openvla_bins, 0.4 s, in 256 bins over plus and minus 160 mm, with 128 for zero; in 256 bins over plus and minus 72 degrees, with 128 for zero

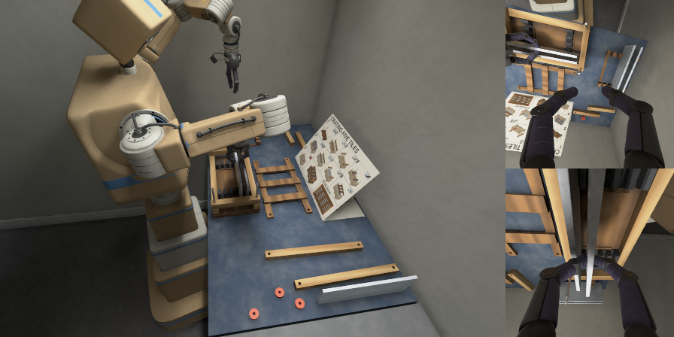R -69 -38 1022, -11 46 88, -98 8 -16, 3, tips 0 -9 145, 0 11 146. L -87 -354 1016, -2 74 68, -39 -63 68, 36, tips 0 27 146, 0 -26 146. Base. Camera 821, 2 -74 -68

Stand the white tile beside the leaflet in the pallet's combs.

125 136 135 129 130 126 0 128 128 128 128 128 128 128 128 128 128 128 128 74 128 128 128 128 128 128 128 128 128
